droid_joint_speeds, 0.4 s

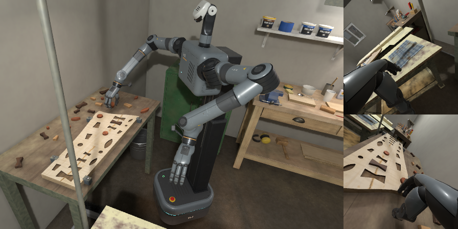R joints 43 78 -82 88 -57 16 131, 528 -290 909, 1 0 -100, 80 60 1, 43, tips 17 17 123, 26 76 125, 6 76 124, -13 40 67. L joints 62 119 -103 134 -147 52 -67, 321 456 985, 0 0 -100, -60 -80 0, 96, tips 17 13 122, 29 -106 123, 6 -107 125, -18 -107 121. Torso joints 797. Base. Camera 645 1065 1725, -33 -77 -54, -94 33 11

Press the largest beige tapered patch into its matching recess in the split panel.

[-0.98, 0.51, 0.62, 0.52, 0.55, -0.25, -0.72, 0.56, 0.000, 0.000, 0.000, 0.000, 0.000, 0.000, 0.000, 0.000, 0.000, 0.000, 0.000, 0.000, 0.00, 0.01, 0.00, 0.01, -0.01, 0.00, 0.00, 0.00, 0.000, 0.000, 0.000, 0.000, 0.000, 0.000, 0.000, 0.000, 0.000, 0.000, 0.000, 0.000, 0.000, 0.000, 0.000, 0.000]
